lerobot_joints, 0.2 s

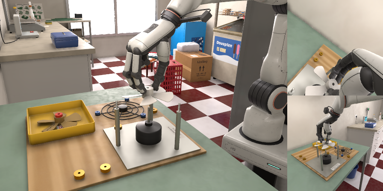R joints 24 -10 103 -12 58 -21, 554 -184 1018, 1 0 -100, 94 -34 1, 24, tips 21 43 176, 34 88 178, 9 88 178, -15 61 80, -31 59 73. Torso joints 316. Base. Camera 1065 313 1272, -65 -66 -37, -71 70 0
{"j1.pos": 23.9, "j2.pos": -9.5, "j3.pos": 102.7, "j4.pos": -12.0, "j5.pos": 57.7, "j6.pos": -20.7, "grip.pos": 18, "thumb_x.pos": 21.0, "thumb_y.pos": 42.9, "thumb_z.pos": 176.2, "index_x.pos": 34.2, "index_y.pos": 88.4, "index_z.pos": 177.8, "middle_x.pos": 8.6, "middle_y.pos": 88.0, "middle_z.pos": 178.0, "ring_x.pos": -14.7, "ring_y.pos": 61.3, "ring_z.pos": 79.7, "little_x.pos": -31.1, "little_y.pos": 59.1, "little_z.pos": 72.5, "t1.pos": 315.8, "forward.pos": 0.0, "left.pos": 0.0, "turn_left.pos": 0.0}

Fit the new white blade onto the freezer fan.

{"j1.pos": 23.9, "j2.pos": -10.2, "j3.pos": 106.1, "j4.pos": -11.0, "j5.pos": 55.1, "j6.pos": -20.3, "grip.pos": 7, "thumb_x.pos": 22.0, "thumb_y.pos": 59.6, "thumb_z.pos": 171.7, "index_x.pos": 32.7, "index_y.pos": 79.6, "index_z.pos": 175.0, "middle_x.pos": 8.2, "middle_y.pos": 79.4, "middle_z.pos": 174.4, "ring_x.pos": -15.1, "ring_y.pos": 61.8, "ring_z.pos": 79.3, "little_x.pos": -30.2, "little_y.pos": 58.8, "little_z.pos": 73.1, "t1.pos": 315.9, "forward.pos": 0.1, "left.pos": -0.2, "turn_left.pos": 0.0}
